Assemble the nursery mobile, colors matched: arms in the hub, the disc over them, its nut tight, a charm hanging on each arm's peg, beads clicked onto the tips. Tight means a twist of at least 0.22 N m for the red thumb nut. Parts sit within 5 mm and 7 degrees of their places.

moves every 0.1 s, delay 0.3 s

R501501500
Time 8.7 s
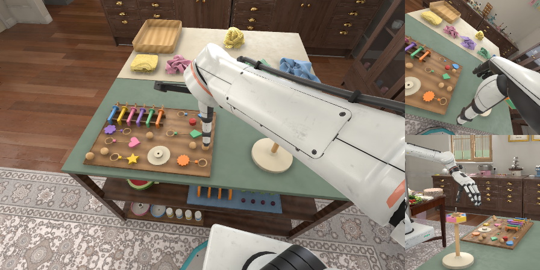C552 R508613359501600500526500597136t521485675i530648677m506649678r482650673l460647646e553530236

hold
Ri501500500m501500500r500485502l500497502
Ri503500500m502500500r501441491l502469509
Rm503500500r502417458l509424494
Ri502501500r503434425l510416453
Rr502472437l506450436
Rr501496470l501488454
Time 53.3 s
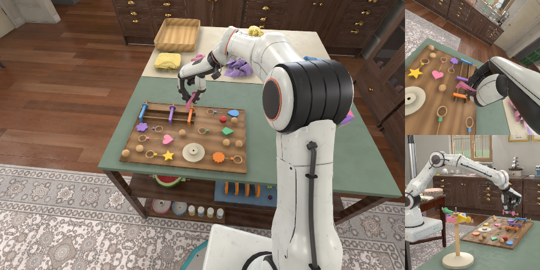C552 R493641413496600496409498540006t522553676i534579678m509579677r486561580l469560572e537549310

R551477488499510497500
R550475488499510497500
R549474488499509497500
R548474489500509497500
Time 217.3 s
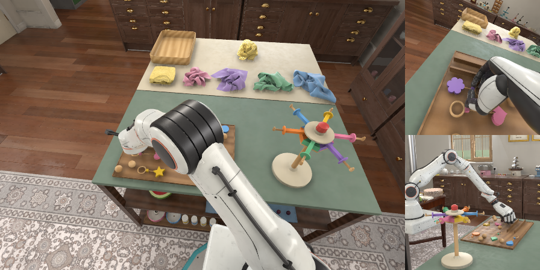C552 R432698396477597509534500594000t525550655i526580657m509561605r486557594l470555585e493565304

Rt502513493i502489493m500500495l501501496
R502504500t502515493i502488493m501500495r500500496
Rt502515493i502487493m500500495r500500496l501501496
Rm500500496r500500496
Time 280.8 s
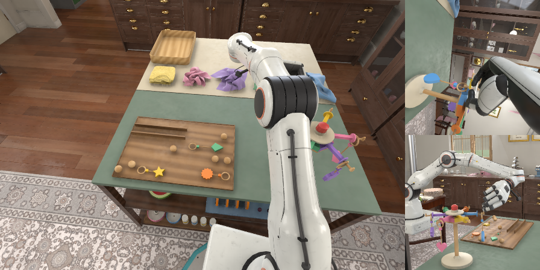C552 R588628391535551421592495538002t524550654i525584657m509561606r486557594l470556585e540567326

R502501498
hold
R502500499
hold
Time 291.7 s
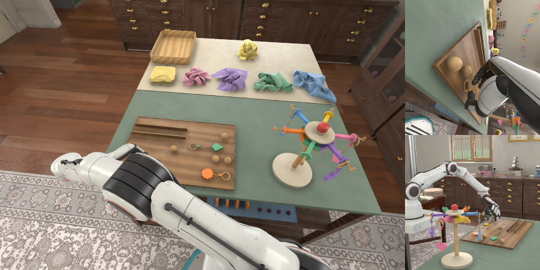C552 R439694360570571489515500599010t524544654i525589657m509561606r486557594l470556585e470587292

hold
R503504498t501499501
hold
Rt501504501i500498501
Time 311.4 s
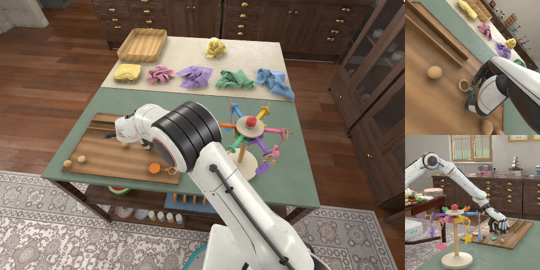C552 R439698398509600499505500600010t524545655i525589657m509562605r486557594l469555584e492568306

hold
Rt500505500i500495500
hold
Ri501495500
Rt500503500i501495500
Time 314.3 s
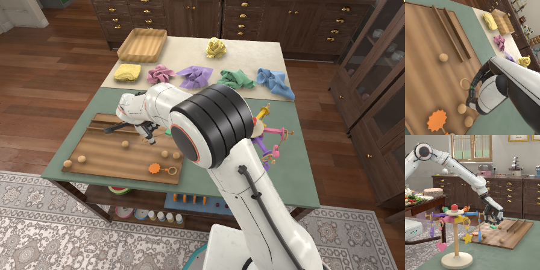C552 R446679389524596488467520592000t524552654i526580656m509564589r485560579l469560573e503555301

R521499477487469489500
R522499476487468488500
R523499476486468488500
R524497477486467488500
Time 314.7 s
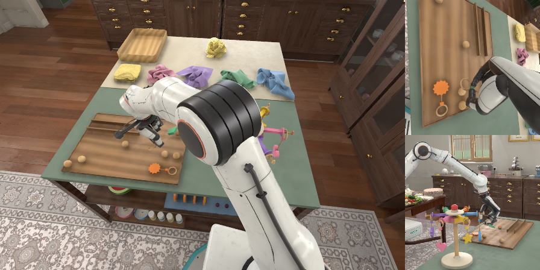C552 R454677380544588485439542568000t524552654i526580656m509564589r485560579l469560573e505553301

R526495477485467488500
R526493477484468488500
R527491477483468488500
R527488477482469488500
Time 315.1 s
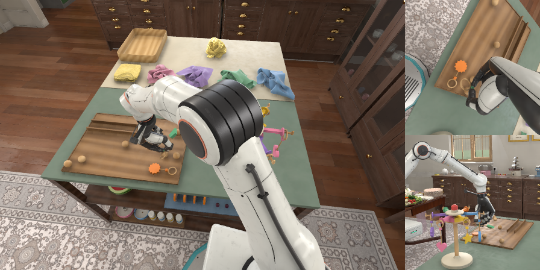C552 R465676371564577496426563523000t524552654i526580656m509564589r485560579l469560573e505553301

R527486478481470488500
R527483478480471487500
R526481478479473486500
R525479477478474484500
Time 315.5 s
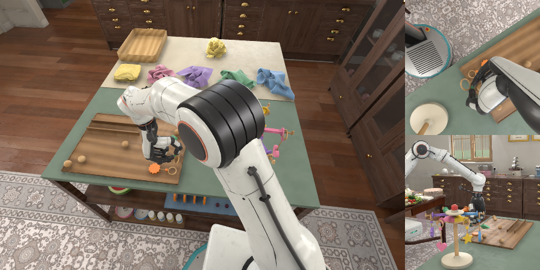C552 R475672363573568512435573478000t524552654i526580656m509564589r485560579l469560573e505552299

R524479477478475481500
R523478476480475479500
R523478475481476477500
R524478474483477474500
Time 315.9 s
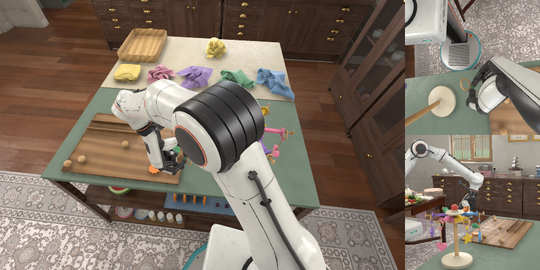C552 R487662354576559528473567430000t524552654i526580656m509564589r485560579l469560573e504551297

R524480473486477472500
R524481472489477471500
R526482473492477470500
R527485476496478471500
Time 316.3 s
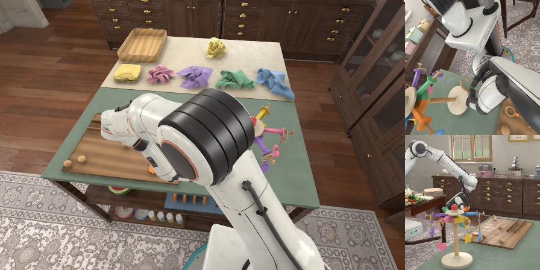C552 R496652345578548540515548413000t524552654i526580656m509564589r485560579l469560573e500550292

R529490481499480473500
R526496489501485479500
R522503499502491487500
R515506504501496493500
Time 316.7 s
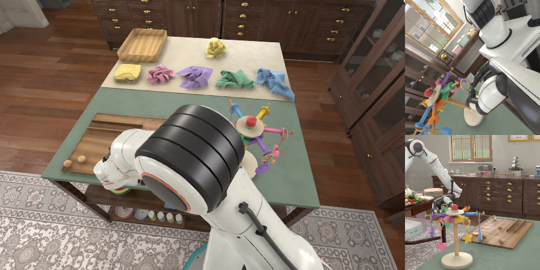C552 R507641334572522566564515425000t524552654i526580656m509564589r485560579l469560573e496548282

hold
R502502500
hold
hold
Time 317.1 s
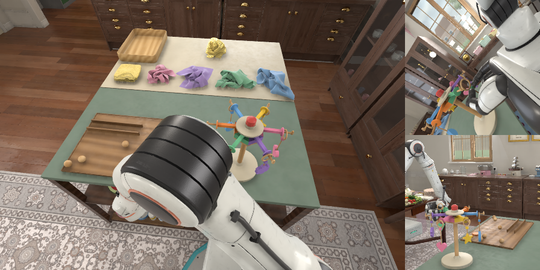C552 R516640333563507578578500437000t524552654i526580656m509564589r485560579l469560573e492550281

hold
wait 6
R504500509502501501500
R507499517503501501500
R510502519502501501500
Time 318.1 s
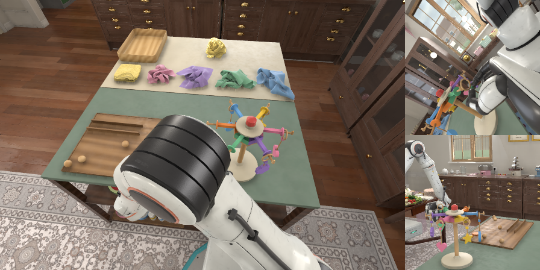C552 R516640333563506577577500437000t524552654i526580656m509564589r485560579l469560573e492551281

R511505515
R511506512
R510507511
R507508508
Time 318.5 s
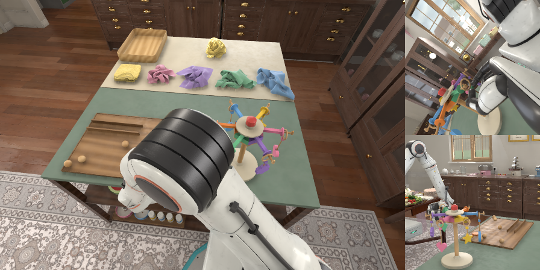C552 R519640339564505576576503436000t524552654i526580656m509564589r485560579l469560573e493551285

R505509505
R503506501
hold
hold
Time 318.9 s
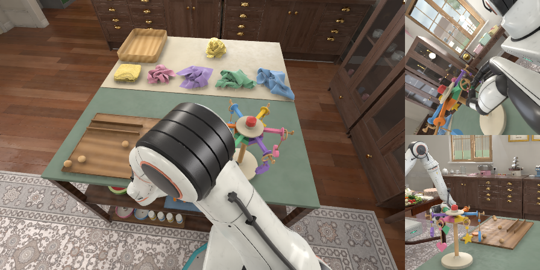C552 R522643344564505576576503436000t524552654i526580656m509564589r485560579l469560573e494553289

R501501500
Rt502510496i502490494
Rt501503499i501496498
Rt500499500i500501500
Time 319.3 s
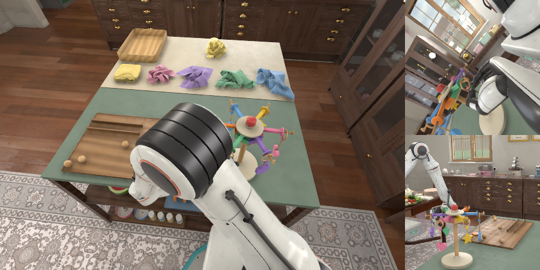C552 R523644344564505577577503436000t524552654i526579656m509564589r485560579l469560573e494553289

Rt500499500
Rt500498500i500502500
Rt500498500i500502500
Rt500494500i499507500m500499503r500499502l500499502
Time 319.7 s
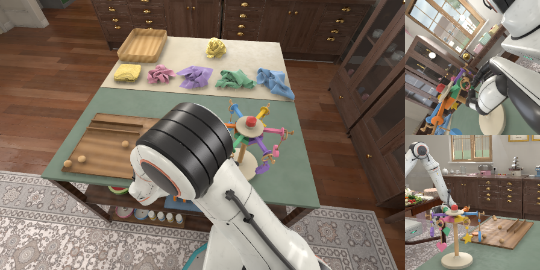C552 R523644344564505577577503436000t524551654i526580656m509564589r485560579l469560573e494553289

Rt500494500i499507500m500499508r501496504l500500504
Rt500496500m500498510r500498508l500499505
Rm500499510r500499506l501497508
Rm500500508r500500504l501497505
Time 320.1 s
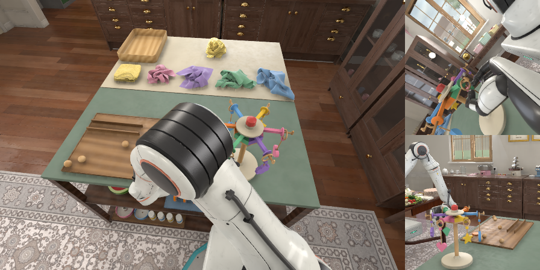C552 R523644344564505577577503436005t524547654i526584656m509563590r485560580l469559573e494553289

Rm500500503r500500503l501498504
R500501498m500501503r500500503l501500502
R494500492r500500503l501500502
R488500484r500500503l501500502
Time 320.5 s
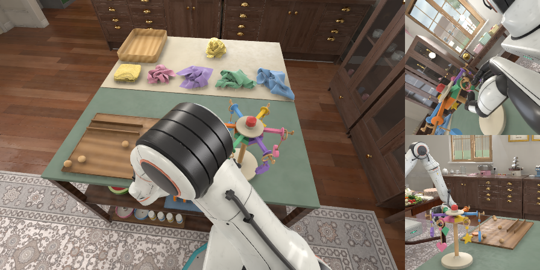C552 R523644345564505577577503436011t524543654i525589656m509561601r486557588l469557581e494553289

R483500477r500500503
R481500475
R483499478
R488500483
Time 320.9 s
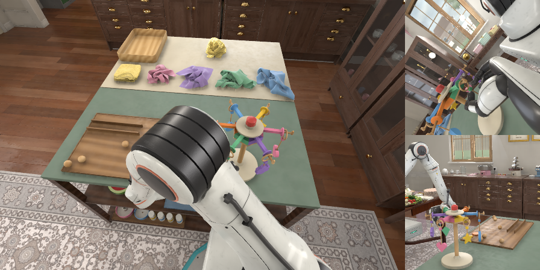C552 R520644341564505577577503436011t524543654i525589656m509562605r486557592l470556584e492553287

R494500490
hold
hold
hold
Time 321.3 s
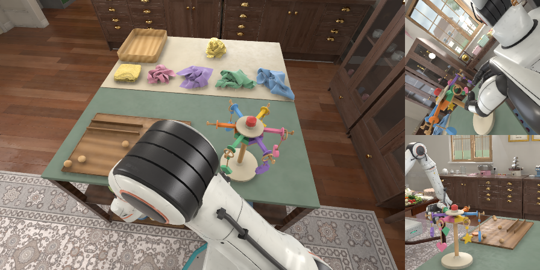C552 R512643332564505577577503436011t524543654i525589656m509562605r486557594l470556585e489554281

R492501494499506504500
R482502489497513509500t500501500
R479503493496521516500
R483504502497527521500
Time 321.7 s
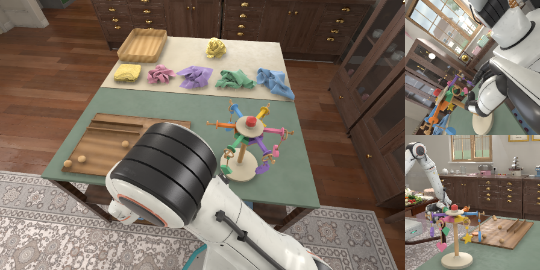C552 R512643331564505577577503436011t524543654i525589656m509562605r486557594l470556585e488554281

R487504510500530525500
R489505513503530527500
R490506513507530527500
R491506513510530526500
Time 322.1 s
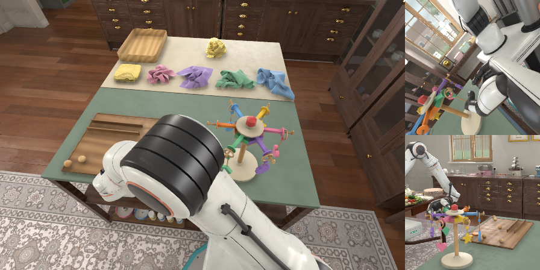C552 R505645327580523555553514416010t524544654i525589656m509562605r486557594l470556585e492553285

R491507513514529524500
R491507512517529523500
R490508510520529521500
R490508509522529518500
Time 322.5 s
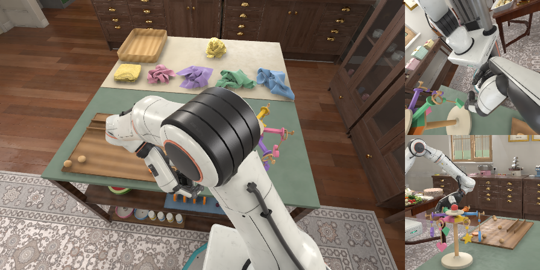C552 R500649331583551521502534406010t524544654i525589656m509562605r486557594l470556585e503548292

R489509508523529515500
R488510507524530512500
R487511506524531510500
R486511506523532508500
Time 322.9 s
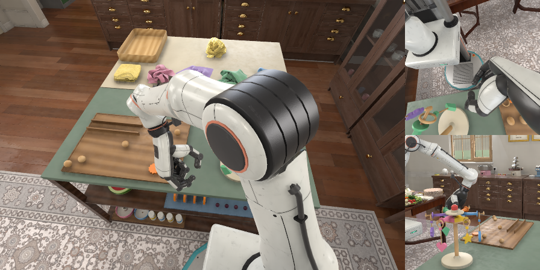C552 R495654335572569504453553430010t524544654i525589656m509562605r486557594l470556585e516541289

R486511506521533506500
R486510506519532505500
R487510505517532505500
R489510506515532505500
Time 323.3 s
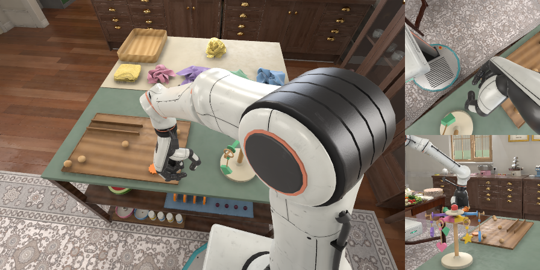C552 R489659338564577498425563481010t524544654i525589656m509562605r486557594l470556585e524535280

R491510506513532506500
R492509506512532507500
R494508506512530508500
R496509506511529509500
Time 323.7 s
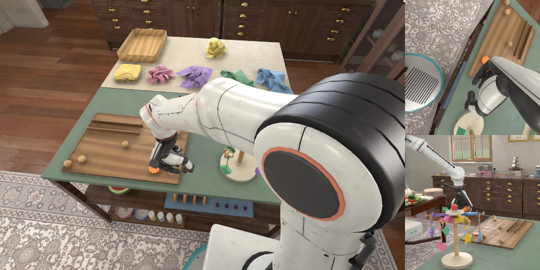C552 R483663340557581487426558534010t524544654i525589656m509562605r486557594l470556585e526533276

R498509506510527509500
R499508506510524508500
R499508505510522508500
R499508504510521507500
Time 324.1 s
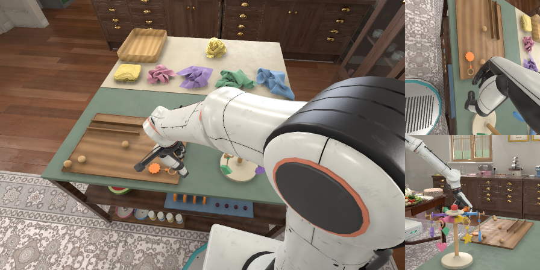C552 R479667342539589478446542573010t524544654i525589656m509562605r486557594l470556585e527532273

R499508504510520507500
R499509505510519507500
R500510506510518506500
R499512506510517505500
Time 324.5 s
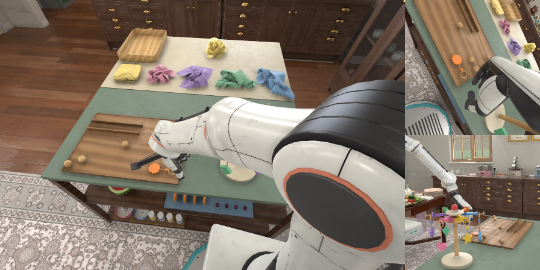C552 R477671345520596480471526592010t524544654i525589656m509562605r486557594l470556585e528531271

R498514506509516505500
R497516506509514505500
R496516506508512504500
R495516505505508502500
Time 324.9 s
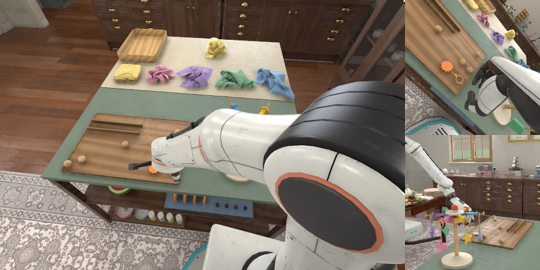C552 R475675348507599490496511599010t524544654i525589656m509562605r486557594l470556585e526532272

R496513504503504501500
R498508502502502501500
hold
R501500500
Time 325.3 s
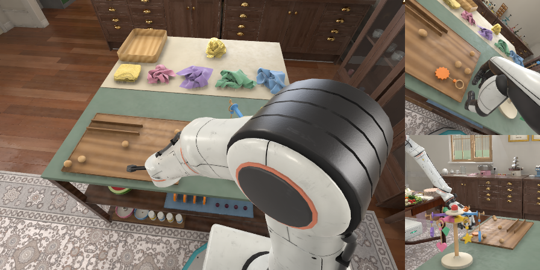C552 R473682351501600499513501599010t524544654i525589656m509562605r486557594l470556585e519535276

R501500500
hold
hold
hold
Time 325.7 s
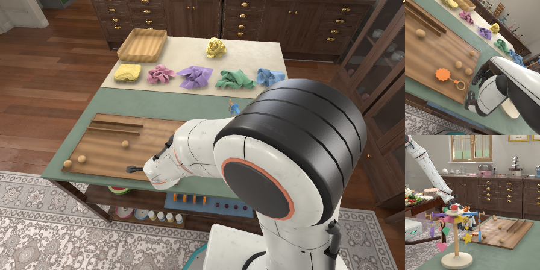C552 R472683352500600500515500599010t524544654i525589656m509562605r486557594l470556585e517536277

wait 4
R493508505
R484515511
R479519514500499500500
R480519513500499500500
R485520510
R490521507
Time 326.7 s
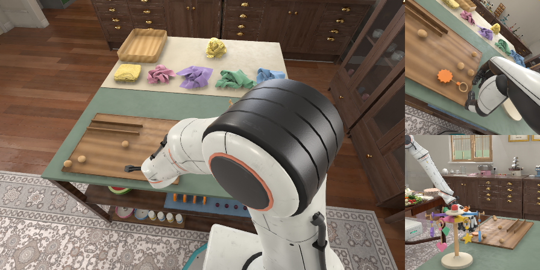C552 R469686355500600500515500599010t524544654i525589656m509562605r486557594l470556585e513538281

R496518503
R499515501
R500508500
R501503499
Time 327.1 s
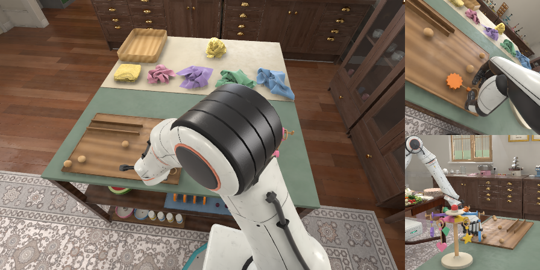C552 R462695359501600499514500599010t524544654i525589656m509562605r486557594l470556585e505545288

hold
hold
Rt500502500i500498501
Rt500504500i500496501
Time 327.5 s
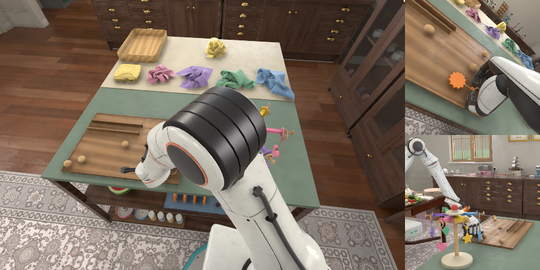C552 R461699360500600500514500599010t524544654i525589656m509562605r486557594l470556585e503547290

Rt500504500
Rt500503500i500495500
Rt500503500i500495500
hold
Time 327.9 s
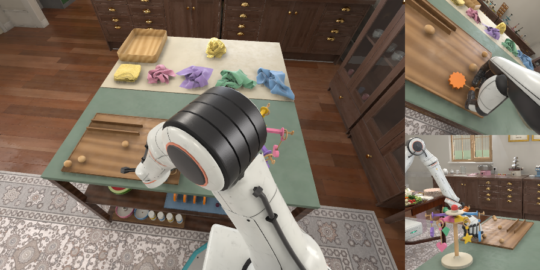C552 R461699360500600500514500599006t524547654i525586656m509562605r486557594l470556585e503547289

Rt500503500i500496501
Rt500503500i500499501
Rt500501499i500498499m499500499r500500499l500500499
Rt501507496i501493496m500500496r500500496l500500497
Rt502512493i503488493m500499495l501500496
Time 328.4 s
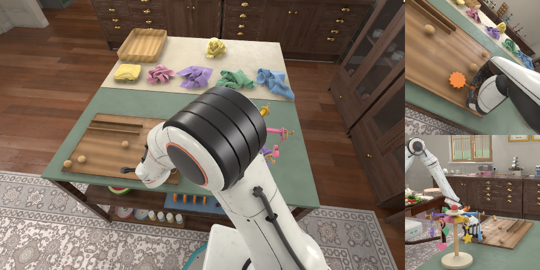C552 R461699360500600500514500599000t524550655i526581657m509562605r486557594l470556585e503547289

Rt502513494m500500495r500500496l501501496
Ri502487494m500500495r500500496l501501496
Rt501513495m500500496r500500496
Rm500500496r500501496l500501497
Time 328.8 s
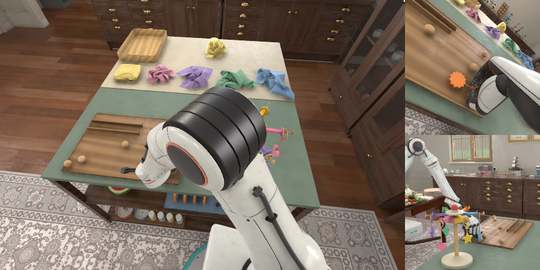C552 R461699360500600500514500599000t525552653i526580655m509562602r486557590l470556582e503547289

Rt502513494m500500496r500501496l500501497
Rm500500496r500501496l500501497
R501500500m500500496r499501496l500501497
R501494500
